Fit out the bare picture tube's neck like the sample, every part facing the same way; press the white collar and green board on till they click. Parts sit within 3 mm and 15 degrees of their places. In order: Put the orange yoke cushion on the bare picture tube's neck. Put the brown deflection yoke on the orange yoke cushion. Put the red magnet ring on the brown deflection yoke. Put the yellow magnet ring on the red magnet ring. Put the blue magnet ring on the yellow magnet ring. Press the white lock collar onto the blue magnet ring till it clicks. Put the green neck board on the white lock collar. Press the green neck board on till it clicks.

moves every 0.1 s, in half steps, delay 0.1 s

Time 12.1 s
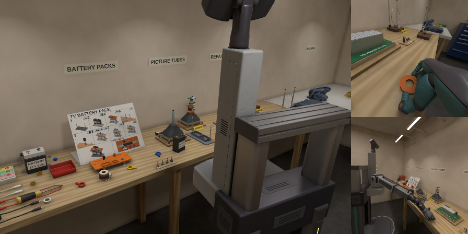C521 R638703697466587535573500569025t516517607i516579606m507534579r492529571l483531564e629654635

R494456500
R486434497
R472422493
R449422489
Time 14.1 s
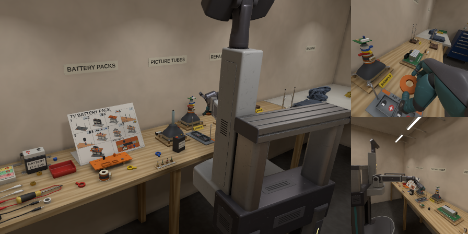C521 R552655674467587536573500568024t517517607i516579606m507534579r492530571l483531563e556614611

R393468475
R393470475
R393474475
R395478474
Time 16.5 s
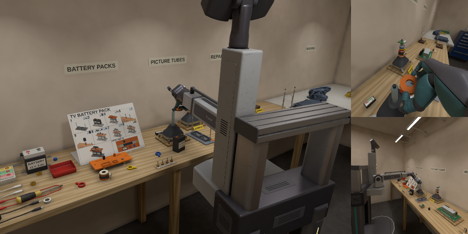C521 R506646664466587536573500569024t517517607i516579606m507534579r492530571l483531563e518606605

R464508519501500502500
R470510517
R483514511
R493518505
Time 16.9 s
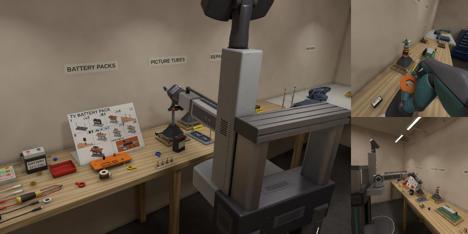C521 R499648667465587536573500569024t517517607i516579606m507534579r492530571l483531563e513608608

R499518503
R501514502
R501510502
R503506501
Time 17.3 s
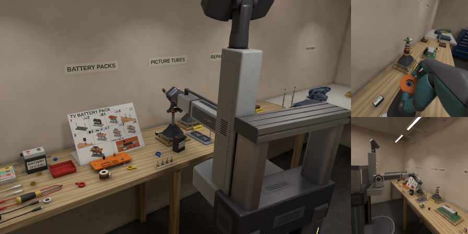C521 R498651668465587536573500569024t517517607i516579606m507534579r492530571l483531563e512611608

R501504502
hold
hold
hold
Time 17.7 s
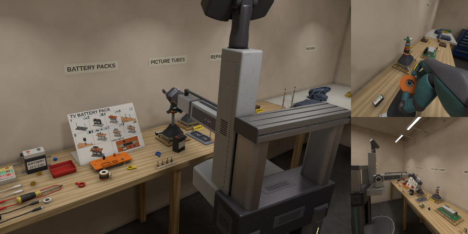C521 R498652668465587536573500569024t517517607i516579606m507534579r492530571l483531563e512611608

R503508501
R503520501
R501534502
R501544502
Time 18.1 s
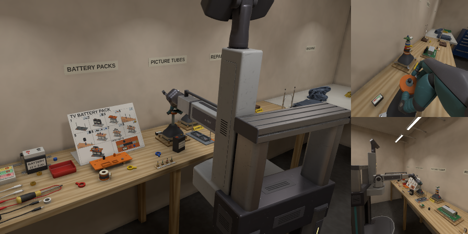C521 R498655668465587536573500569024t517517607i516579606m507534579r492530571l483531563e512614608

R501550502
R503554501
R501554502
R501552502
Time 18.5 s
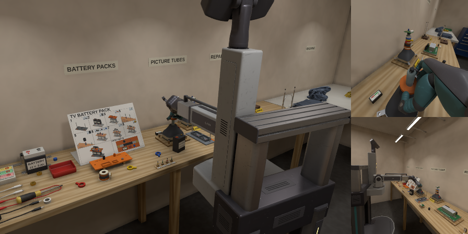C521 R498666668465587536573500569024t517517607i516579606m507534579r492530571l483531563e512623608

R501546502
R501538502
R503526501
R501514502
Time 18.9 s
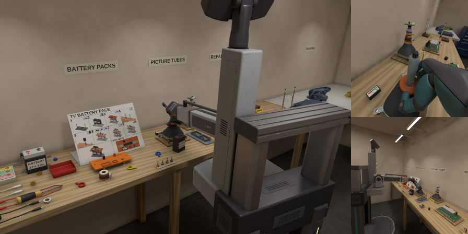C521 R498674668465586536573500569024t517517607i516579606m507534579r492530571l483531563e512630608

hold
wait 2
Rt500501500i500499500r500500499
Rt501500500i500500499r500500501
Rt500499500i500500501r499500500
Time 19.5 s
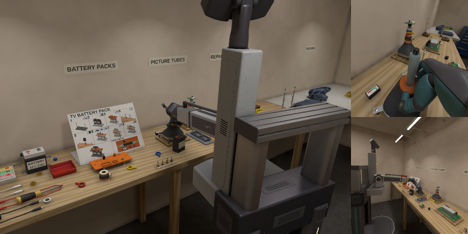C521 R498675668465587536573500569025t517517607i516580606m507534579r492530571l483531563e512630608

Ri500501502r500500499
Rt499498501i499501503r500500499
Rt499497501i499501503
Rt499493506i500504507
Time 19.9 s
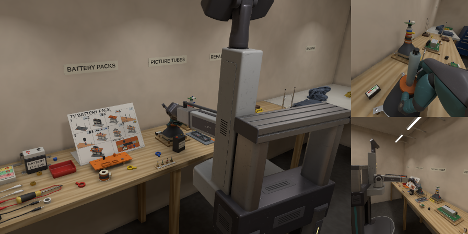C521 R498675668465587536573500569027t517515607i515581608m507534579r492530571l483531563e512630608

Rt499495506i500504506m500501504r500501503l500500502
Rm500502506l499501504
Rt499499502m500502506r499501503
Rm499501504r499501503
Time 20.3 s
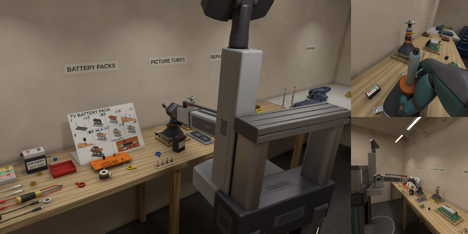C521 R498675668465587536573500569036t516510613i515586615m507535583r492531574l482531566e512630608

Rl500501502
Rr500500502
Rm500501501r500500502l501501502
hold
R503496501l500500501
R504486499l500500501
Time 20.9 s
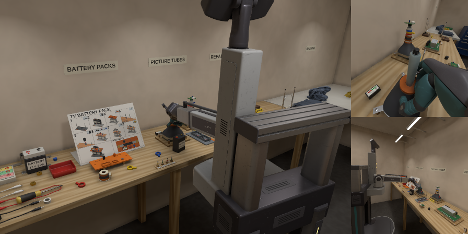C521 R498675668465587536573500569037t515509614i515586615m506537587r491531578l482533569e512630608

R511472490
R520456478
R522448460l500500501
R512450440498500501500
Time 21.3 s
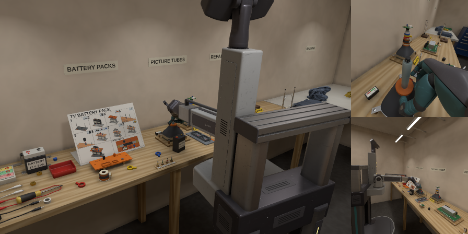C521 R501667663465587536573500569037t515509614i515586615m506537587r491531578l482533570e515623603

R492462426497498499500
R464478417
R441492415497496497500
R427502416497496497500
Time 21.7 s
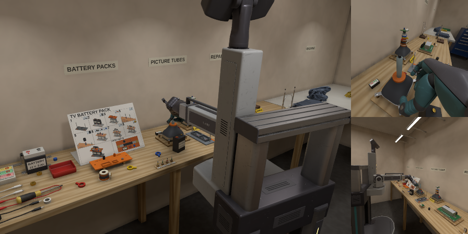C521 R496661646466587535572500570037t515509614i515586615m506537587r491531579l482532570e512618588

R422508420495496498500
R421510418495496498500
R422510415495496498500
R426510414497496497500
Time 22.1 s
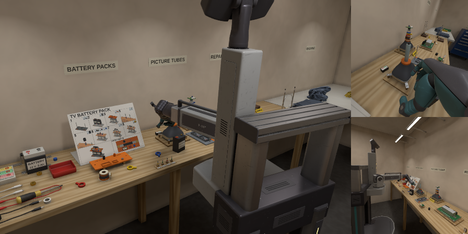C521 R480662628467589532570500571037t515509614i515586615m506537587r491531579l482532570e499619575

R429510411497496497500
R433510409495496498500
R434508407495496498500
R436508406495496498500
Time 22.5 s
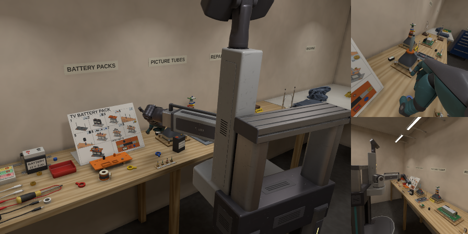C521 R466664609469590530569500573037t515509614i515586615m506537587r491531579l482532570e488620560

R438508406495496498500
R438510406495496498500
R440510405497496497500
R443508402497494497500
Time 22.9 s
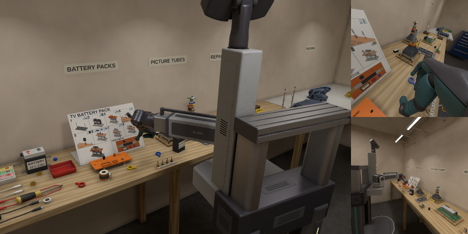C521 R454666589470591528567500574037t515509614i515586615m506537587r491531579l482532570e477621545

R445508401495496498500
R447508400495496498500
R450508399495496498500
R454508396495496498500
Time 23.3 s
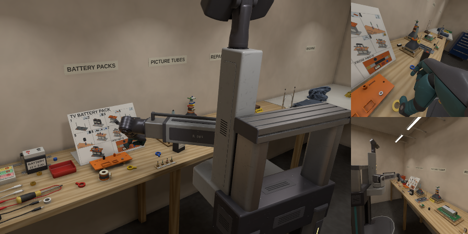C521 R443667568471592525565500576037t515509614i515586615m506537587r491531579l482532570e468621528

R455508395495496498500
R457510394497496497500
R462510395497496497500
R466508400495496498500
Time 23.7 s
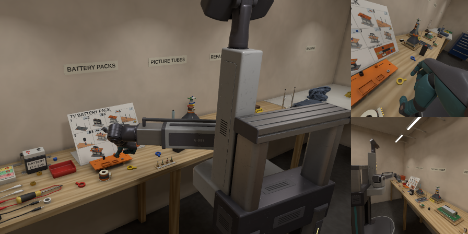C521 R435669545472593523563499578037t515509614i515586615m506537587r491531579l482532570e460622511

R470506411495496498500
R473506425497496497500
R480504445
R488502466
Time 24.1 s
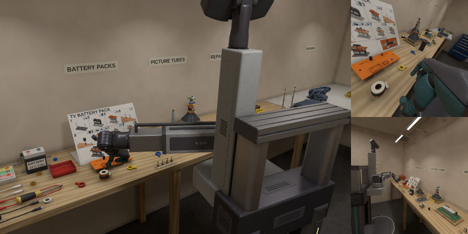C521 R430670529474594521561499579037t515509614i515586615m506537587r491531579l482532570e454623498

R494502483
hold
hold
hold
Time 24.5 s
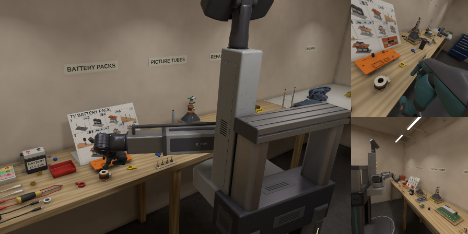C521 R429670527474594521561500579037t515509614i515586615m506537587r491531579l482532570e453623496

Ri500501500
Rt500496503i499505503
Rt501490506i500512504
Rt499484507i501512504
Rt501486505i501511501
Rt502491502
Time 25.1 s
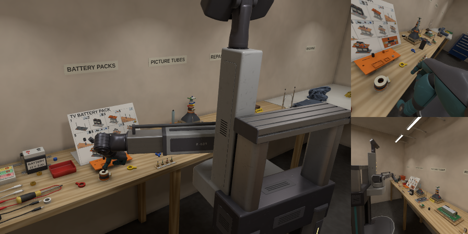C521 R429670527474594521561500579057t515496621i515599619m506537587r491531579l482532570e453623496

Rt501496500i500503499
Rt499499500
hold
R501500504498498501500t499504500i500497501
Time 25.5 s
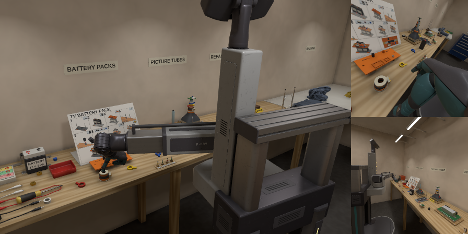C521 R429670527474594521561500579065t516490622i515603619m506537587r491531579l482532570e453623496

R498502507498496501500t500508500i500494502
R496506512500490500500t500510500i500491503
R492512518500484500500t500510500i500490503
R488516526500478500500t500508500i500494501
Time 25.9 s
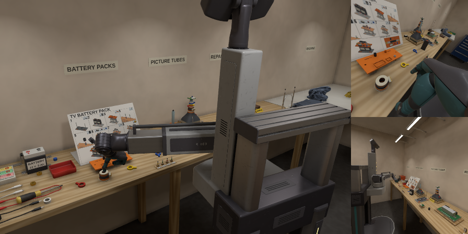C521 R428672528472594519556500583050t515501622i516594621m506537587r491531579l482532570e454624498

R484520531500474500500t500517500i500484502m500499498r500500498l501500499
R483524534500470500500t500499500i500499500m500499500r500500499l501500501
R481526537501468502500t500498500i499500500m500500501
R481524537501466502500t500497499l500500501
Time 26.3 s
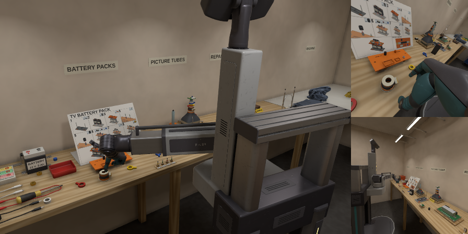C521 R424677535469594512538500593040t516506623i515588622m506536587r491531578l482532570e457628504

R483522534501468502500
R486520531500472500500
R488518526500478500500
R492512520501484502500
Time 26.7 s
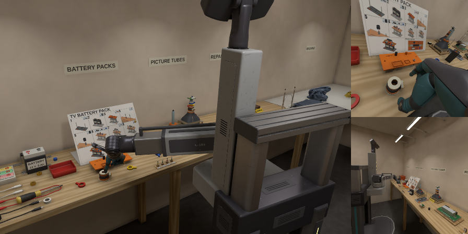C521 R420682540468595506518500598040t516507622i515588622m506536587r491531578l482532570e460632510

R494506513501490502500
R498502507
hold
hold
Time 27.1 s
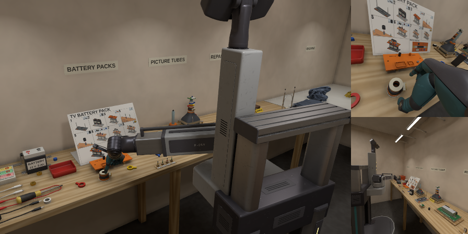C521 R419683542467594505514500599040t516507622i515588622m506536587r491531578l482532570e461633512

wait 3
R493504505
R488508507
R478518510
R472524510
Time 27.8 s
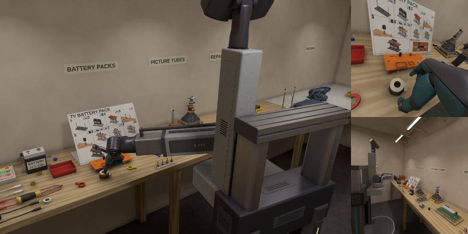C521 R418684542467594505514500599040t516507622i515588622m506536587r491531578l482532570e458634512

R472530510
R478532510
R488532507
R495528504
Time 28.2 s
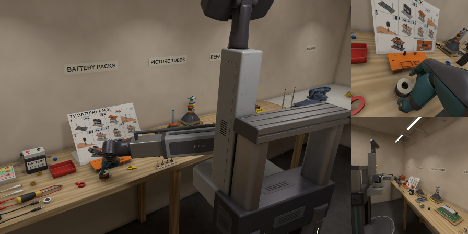C521 R412690544467594505514500599040t516507622i515588622m506536587r491531578l482532570e453640514

R499520503
R501512502
R501506502
hold
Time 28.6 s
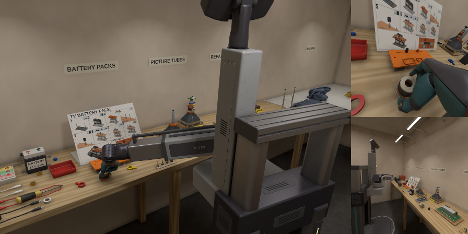C521 R412694544467594505514500599040t516507622i515588622m506536587r491531578l482532570e453643514

hold
Ri500499500
Rt499504500i500495500
Ri500495500
Ri500494500
Ri500493500
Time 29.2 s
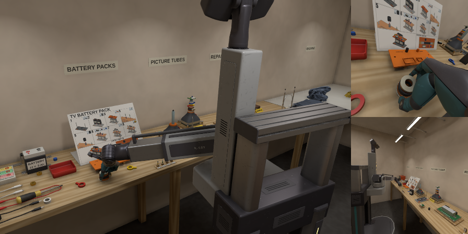C521 R412694544467594505514500599033t515511622i515582622m506536587r491531578l482532570e453643514

Ri500492500
Rt501502500i500493500
Rt501503500i500495500
Rt500503500i500501500
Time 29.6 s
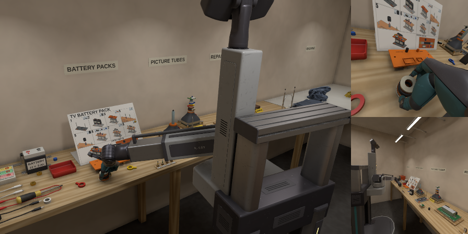C521 R412694544467594505514500599027t515513622i515574623m506536587r491531578l482532570e453643514

Rt500504500
Rt500501500i500501500
Rt501512498i501487499m500499497r500499498l501500499
Rt502524494i503474495m500498496r500499496l501499496
Rt503532490i504467491m500498496r500499496l502499496
Rm500498496r500499496l502499496
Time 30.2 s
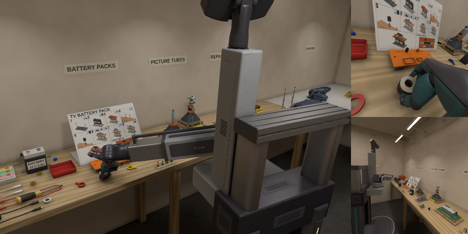C521 R412694544467594505514500599022t515517621i516573623m506535584r491531576l482531567e453643514

Rt503533490i505467491m500498496r500499496l502500496
Rm500499496r500499496l501499496
Ri503467490m501499496r500499496l501499496
Rt504533489m501499496r500499496l500499496
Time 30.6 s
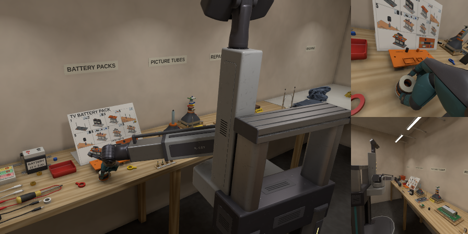C521 R412694544467594505514500599020t514517622i525572624m506533579r492529572l484530562e453643514

Ri494468489m500499496r500499496
R501494502t507533489i494468489m500499496r500499496l500501498
R501486502t508533489m500499496r500500496
R501470504i505468491m500500497r500500496l500501499
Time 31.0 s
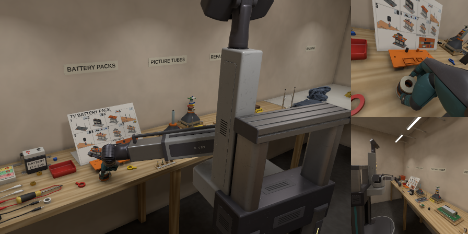C521 R412694544467594505514500599020t517517622i514572623m507532574r492528568l483530558e453642514

R504454505500502500500
R510436511500508500500t501534489m500501498r500500497
R516424522500514500500
R530422540500520500500t500533489m500501498
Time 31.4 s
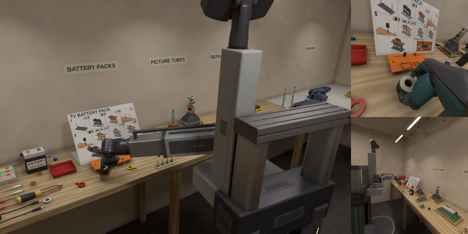C521 R413683545467594506518500598020t519518622i514573623m507532571r492528565l483531557e453632515

R543428555500524500500
R555440569500526500500
R563454579500526500500t500532489i506467490r500501498
R567462584500526500500
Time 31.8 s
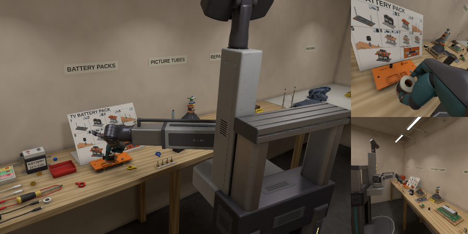C521 R422670557469594511534500594020t518518622i514573623m507533570r492528565l483531557e458621524

R569466585500526500500
R569468585500524500500
R570470587502524499500t509532489i492467489
R568468588502524499500t512532489i492466488
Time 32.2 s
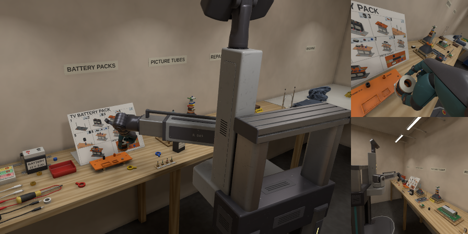C521 R436663575471594516550501587018t510519621i529571623m507533570r492529564l483531557e466616538

R568470588502526499500t514532489
R567470586500526500500
R567468586500526500500i502468490
R570468587501524497500t500534488i505470491
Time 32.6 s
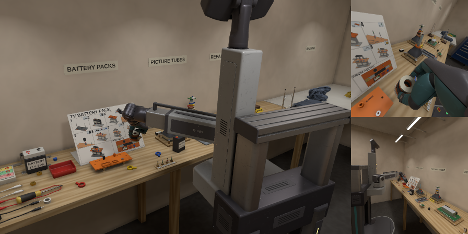C521 R451657593474594521565501576020t523517622i514572623m507533570r492529564l483531557e473611552

R570468587501524497500t497533489
R567468586500524500500
R567470586500526500500t497532489i503468490
R567470586502526499500
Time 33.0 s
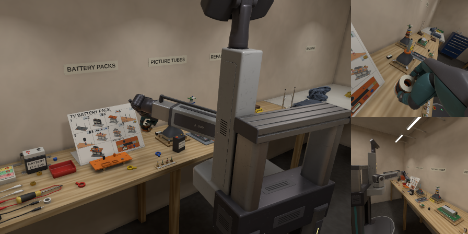C521 R465650610478594525577501564020t520518622i517573623m507533570r492529564l483531557e480605568

R567468586502526499500
R570470587502524499500
R568470588502524499500
R568472588500524500500
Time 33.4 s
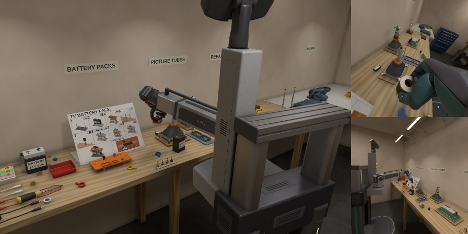C521 R479644628483594529587500549020t520518622i514573623m507533570r492529564l483531557e486600585

R567476586500526500500t498532489
R567480584502524499500
R564484581502522499500
R557488569499520498500
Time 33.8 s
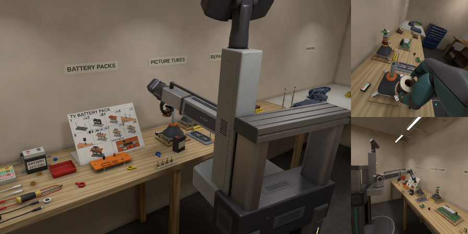C521 R493639646488594531594501533020t517518622i514573623m507533570r492529564l483531557e492597602

R546492556499516498500
R531496538502510499500
R516498522502506499500i506466490
R508498510
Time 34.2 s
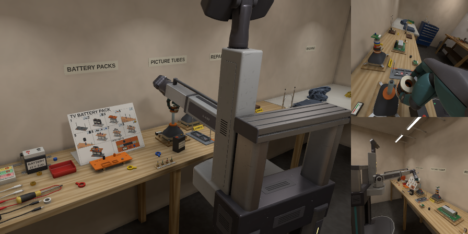C521 R501638656492594532597500524020t517518622i514573623m507533570r492529564l483531557e496596612

hold
hold
hold
hold
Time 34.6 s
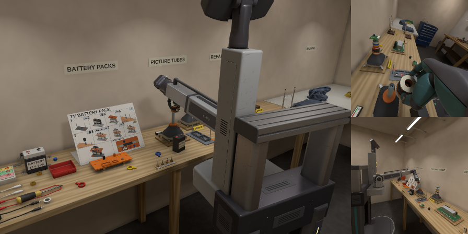C521 R502638657493594533597500523019t513519622i521573623m507533570r492529564l483531557e496596612

R499500509500504500500t507531490
R497500516498506501500
R495500527497510499500
R493502534495514498500
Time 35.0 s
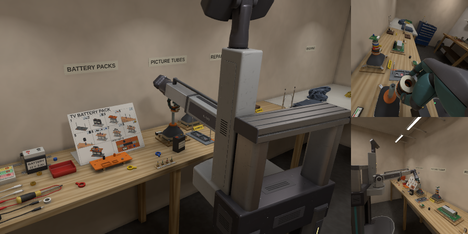C521 R501638659494594532598500520020t514518622i521573623m507533570r492529564l483531557e494596616

R493504539495514498500t506532489
R495508534497514497500
R498512524497510499500
R499514515498506501500t506532489
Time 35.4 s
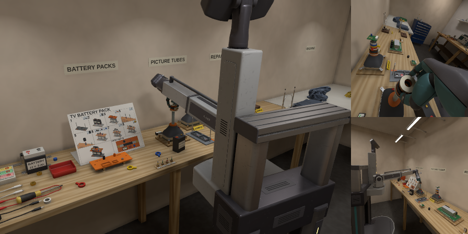C521 R500640666499595530599498510020t516518622i521573623m507533570r492529564l483531557e489597626

R501514508
R501514504
R501518502
R503522501
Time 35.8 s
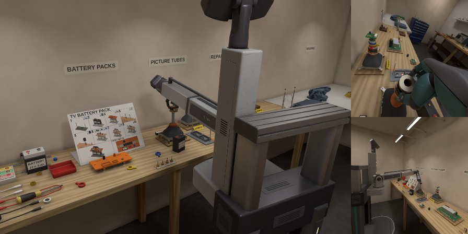C521 R499643667499596529600499509020t518518622i520573623m507533570r492529564l483531557e489600627

R503532501
R503540501
R503548503t505533489
R503550503
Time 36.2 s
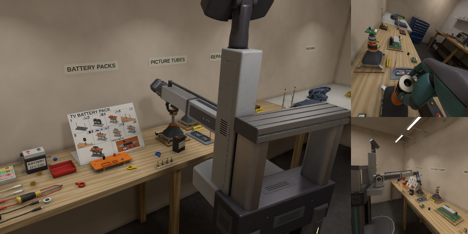C521 R499650667499596529600499509020t518518622i520573623m507533570r492529564l483531557e489607627

R503550503
R501550504
R501546504
R501538504
